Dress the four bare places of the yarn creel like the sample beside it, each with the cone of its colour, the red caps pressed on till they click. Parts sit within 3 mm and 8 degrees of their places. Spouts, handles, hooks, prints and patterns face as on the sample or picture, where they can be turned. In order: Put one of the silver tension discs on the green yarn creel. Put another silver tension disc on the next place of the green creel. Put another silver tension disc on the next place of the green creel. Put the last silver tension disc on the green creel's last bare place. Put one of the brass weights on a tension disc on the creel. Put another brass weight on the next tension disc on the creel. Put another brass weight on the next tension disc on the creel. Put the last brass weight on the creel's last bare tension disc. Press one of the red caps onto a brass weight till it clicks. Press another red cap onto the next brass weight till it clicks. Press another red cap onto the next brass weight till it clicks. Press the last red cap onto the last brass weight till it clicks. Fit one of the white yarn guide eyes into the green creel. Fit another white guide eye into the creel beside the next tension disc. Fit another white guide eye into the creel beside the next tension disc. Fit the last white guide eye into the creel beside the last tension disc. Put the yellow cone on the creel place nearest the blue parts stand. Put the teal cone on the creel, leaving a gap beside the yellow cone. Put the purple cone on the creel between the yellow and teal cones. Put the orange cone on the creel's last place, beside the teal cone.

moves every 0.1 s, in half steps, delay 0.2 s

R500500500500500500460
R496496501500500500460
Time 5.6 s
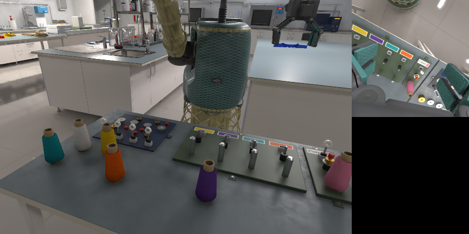C525 R605523456500600500599500487112e486473473

R487490501500502500460
R467496500500504500460
R443514498500504500470
R422534497500504500500
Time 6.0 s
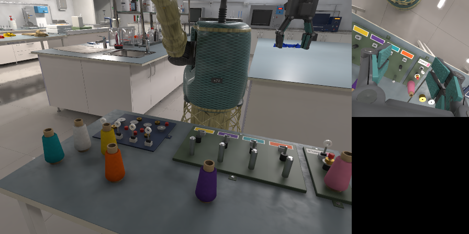C525 R603522456500600500599500486067e485473473

R412548498500504500500
R409554499500504500500
R410556497500504500500
R410556497502504500500
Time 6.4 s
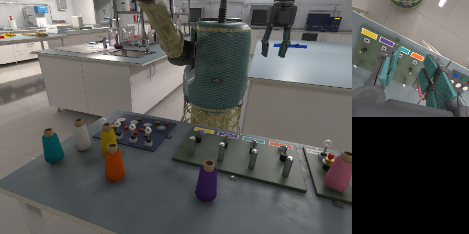C525 R586530455500600500599500483046e470477474

R408556497502504500500
R410556497500504502500
R409556499500504502500
R409556499500504502500
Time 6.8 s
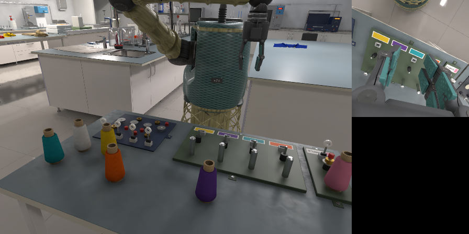C525 R567542454501600500598499480046e450484478

R410556497500504500500
R410556497502504500500
R410554497502504500500
R410556497500504502500
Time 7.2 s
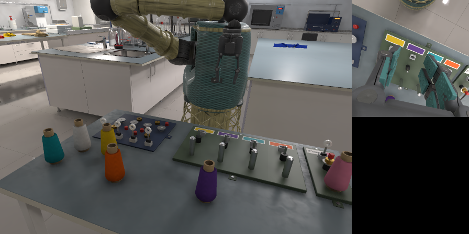C525 R547555454501600500597499477046e432493484

R410556497500506502500
R408556497
R409556499500504500500e431554552
R409556499500504500500e434554555
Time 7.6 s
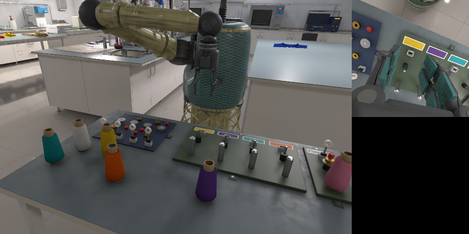C525 R527567453500600500597500474046e416503494

R410556497500504502500e440550557
R410556497500504502500
R412558498500504502500
R418560499500504502500
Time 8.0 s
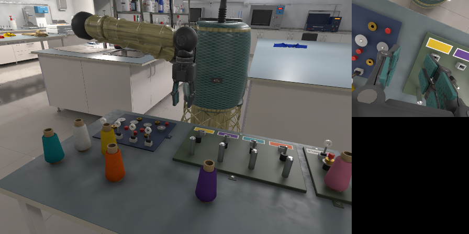C525 R507579453500600500596500471046e401514506

R428560500500504500500
R449552499500504500500
R471538499500504502500
R490522499
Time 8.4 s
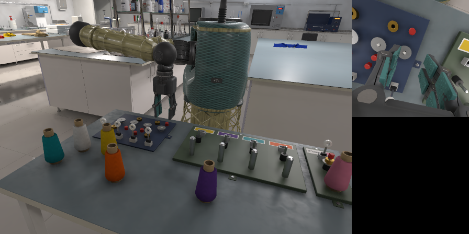C525 R490592452501600500595499468046e391524519

hold
R502500500
hold
hold
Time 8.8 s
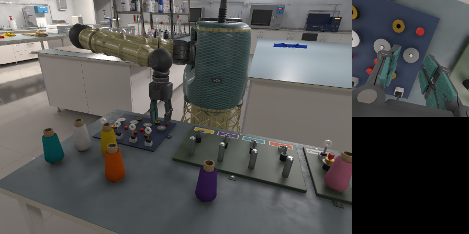C525 R487596452500600500594500467046e389527521

hold
hold
R502498500
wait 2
R502502500
R502510500
R504520501
R502530500e497518497
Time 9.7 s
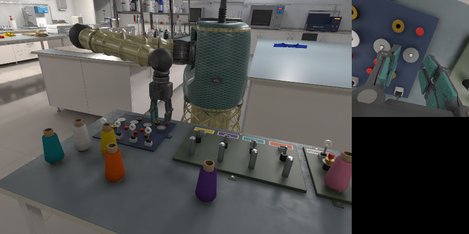C525 R488596452500600500594500467046e389527521

R501534502
R500532502
R500522500
R502512500
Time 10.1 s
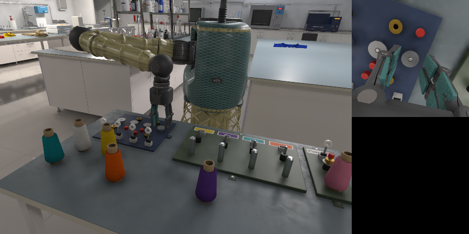C525 R488602453500600500594500467046e389530520

R502506500
hold
hold
R502500499500500500476
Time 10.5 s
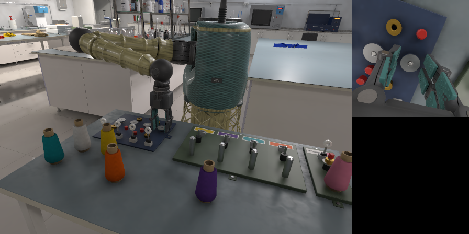C525 R488606453500600500594500467046e389531519

hold
R500500500
hold
hold
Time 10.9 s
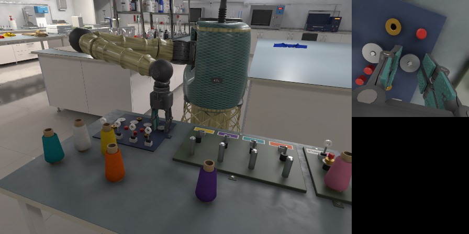C525 R488606452500600500594500467032e389531519

hold
R502486500
R504472499
R512458493
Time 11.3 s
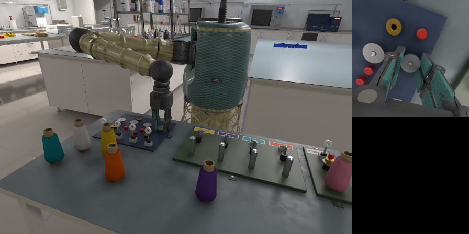C525 R488606453500600500594500467032e389531519

R527452484
R551456470
R573466459e548472426
R583470449e559478414
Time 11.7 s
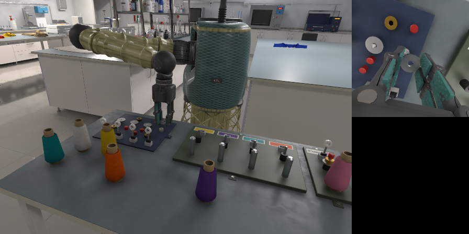C525 R492597450500600500594500467032e391527517

R585472450
R583474449
R583476451
R574486455
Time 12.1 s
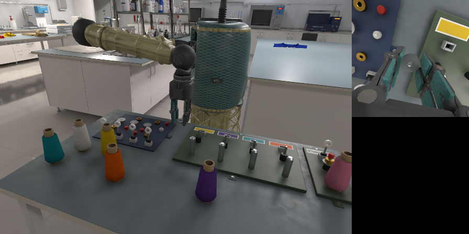C525 R509590440500600500594501467031e403521500

R561498464
R537512478
R517518490
R505514497
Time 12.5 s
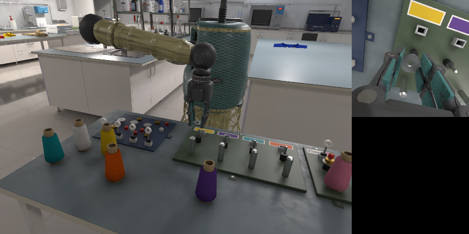C525 R524589431500600500594500467031e417516486

hold
R500500502
hold
hold
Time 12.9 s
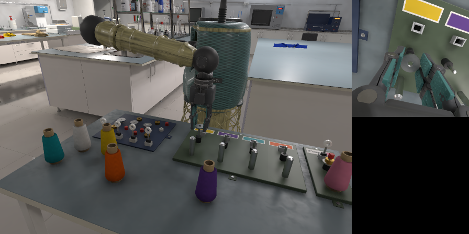C525 R525591430500600500594500467031e419517484

hold
hold
R500500500
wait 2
R500504500
R498510500
R498514500
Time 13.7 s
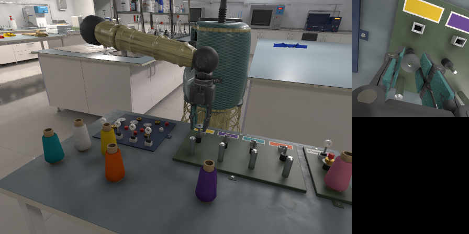C525 R525591430500600500594500467031e418517484

R500514500
R502516500
R502520500e499516496
R500526500
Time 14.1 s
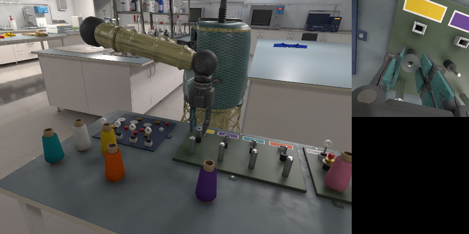C525 R525594430500600500594500467031e418518484

R498528500
R500522500
R500516500
R500510500
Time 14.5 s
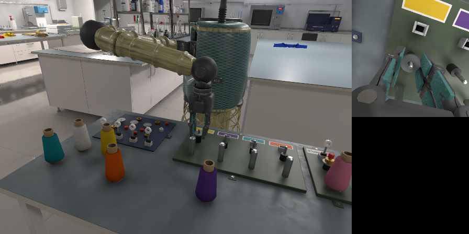C525 R525599430500600500594500467031e418521483

hold
R500502500
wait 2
R500500500500500500514
hold
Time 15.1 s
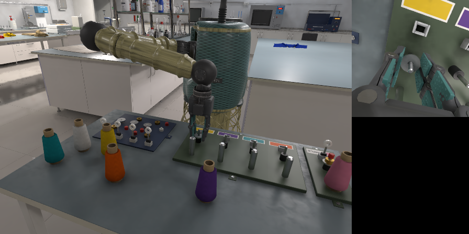C525 R525601430500600500594500467031e418522483

hold
hold
R500500500
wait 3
R502488500
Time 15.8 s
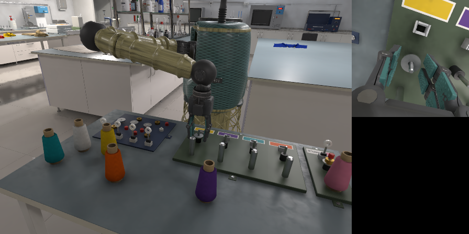C525 R525601430500600500594500467046e418523483

R502472500
R500450500
R498438501
R483446510
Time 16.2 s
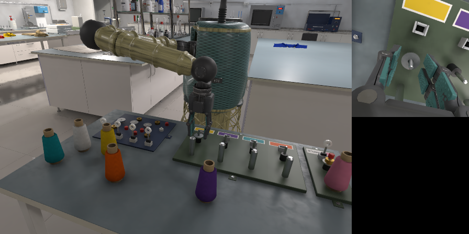C525 R525597430500600500594500467046e418521483

R462466521
R438486534e447508553
R421502544e433520567
R411512547e430520579
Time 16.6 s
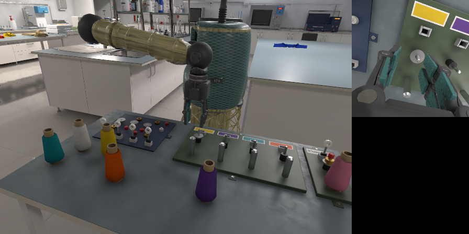C525 R519588433500600500594500467046e414516489

R411514549e433522584
R411512549e434526588
R411510549e440528590
R409512549e442526597
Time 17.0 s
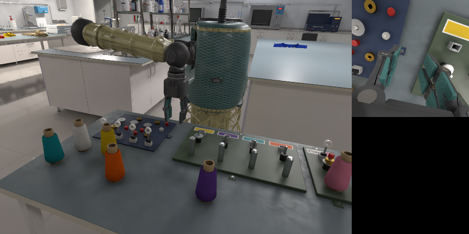C525 R500590443501600500594499467046e400521505

R411514547e448530596
R421520544e457534588
R432526538
R457528524
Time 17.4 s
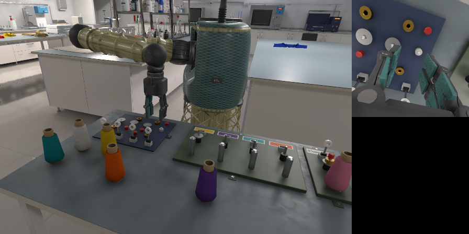C525 R480593454501600499594499467046e387527526

R483524510
R498516501
hold
hold
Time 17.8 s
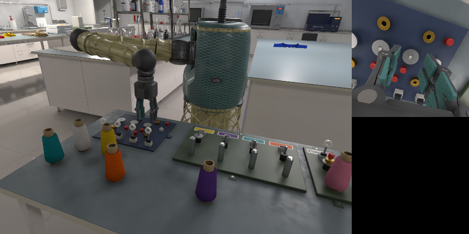C525 R472598458500600500594500467046e382533537

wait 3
R502498500
R502498499
hold
hold
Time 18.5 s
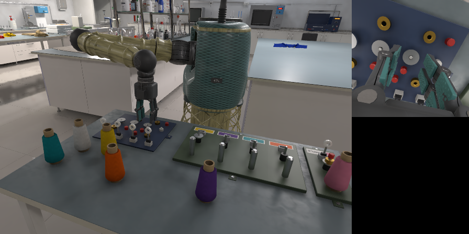C525 R472599458500600500594500467046e382533537

hold
R501508502
R501516502
R502524500
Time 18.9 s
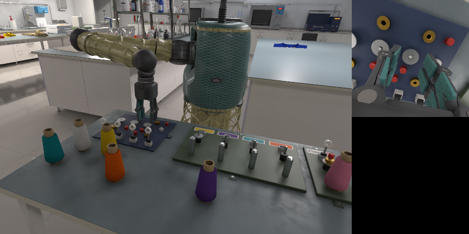C525 R472599458500600500594500467046e382532537

R502526500
R502524500
R500518500
R500510500
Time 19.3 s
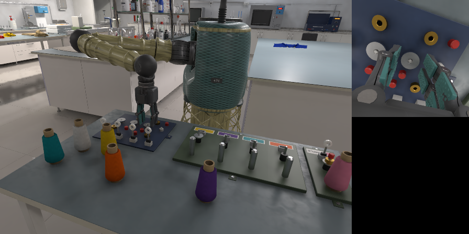C525 R473604458500600500594500467046e382534537

R502504500
hold
R502500500
R500500500500500500476
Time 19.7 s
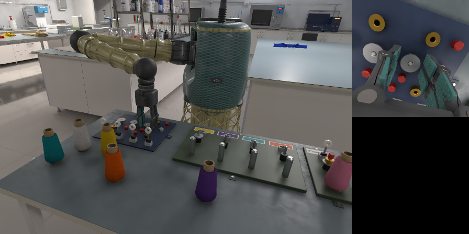C525 R473606458500600500594500467046e382535536

hold
hold
hold
hold
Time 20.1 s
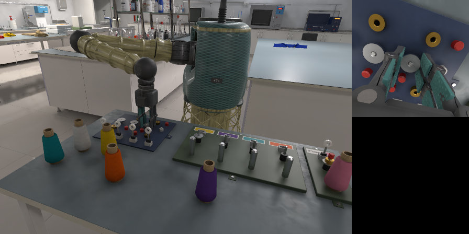C525 R473606458500600500594500467032e382535536

hold
R502486500
R504468499
R514448493
R530438487e514476471
R556444473e528468439
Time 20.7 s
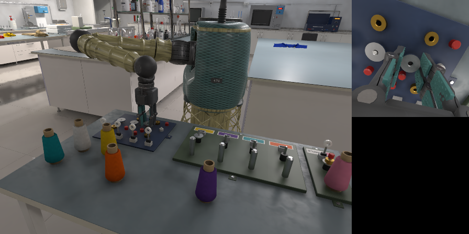C525 R473603458500600500594500467031e382533536

R580462461e541462413
R594478454e556464397
R599488453e559470398
R599492453e562472402
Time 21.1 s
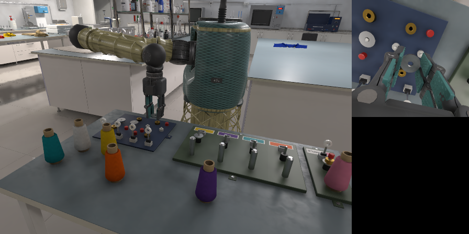C525 R484592452500600500594500467031e387527524

R599492453e568476406
R599492453e570476411
R599492453e576478414
R599490453e579484417
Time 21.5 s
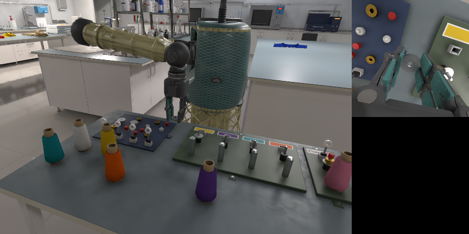C525 R505590443500600501594500467031e401520503

R599492453e580490421
R599492453
R597494453
R590500457
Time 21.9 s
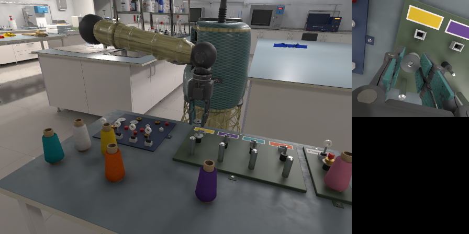C525 R526588432500600501594501467031e419516484

R575508464
R547518477
R521522489
R505516497
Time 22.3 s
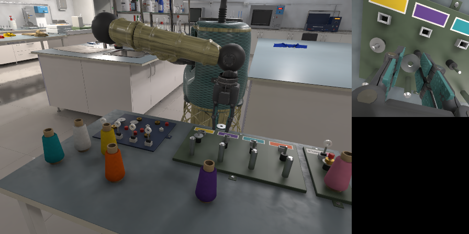C525 R546588423500600501594501467031e436514471

hold
hold
hold
R500500500
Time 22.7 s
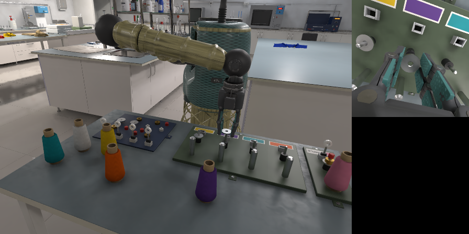C525 R549591422500600500594500467031e439516469

hold
R500500500
R498500501
hold
R500500500
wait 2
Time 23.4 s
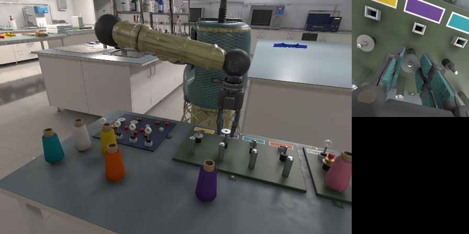C525 R548591422500600500594500467031e438516469

R502504500
R502510500
R502514500
R500514500
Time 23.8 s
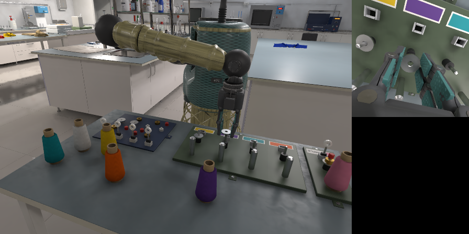C525 R548592422500600500594500467031e439516469

R500516500
R502520500
R500526500
R500526500
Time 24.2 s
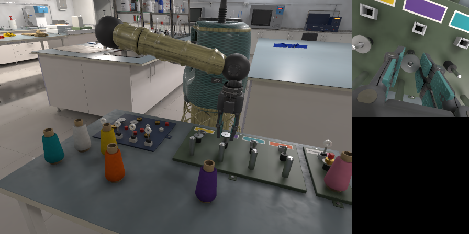C525 R549595422500600500594500467031e439517469

R500522500
R500518500e501514496
R500510500e499512498
R500504500
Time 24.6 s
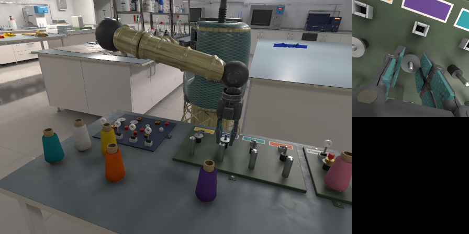C525 R549601422500600500594500467031e439520468

hold
hold
R500502500500500500514
hold
hold
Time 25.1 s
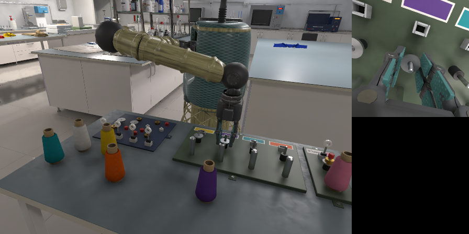C525 R549601422500600500594500467031e439521467

hold
hold
hold
R502486500
R502470500
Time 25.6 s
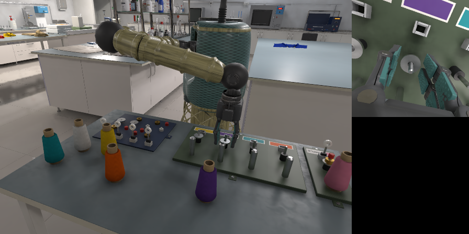C525 R548602422500600500594500467046e439521467

R500448502
R495436503
R474442512
R448458524
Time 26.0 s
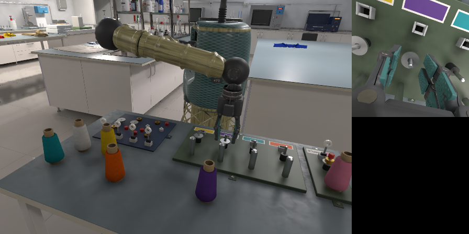C525 R548596422500600500594500467046e439518468

R423478536
R409492543e418508562
R404502545e417514567
R402508545e418518572
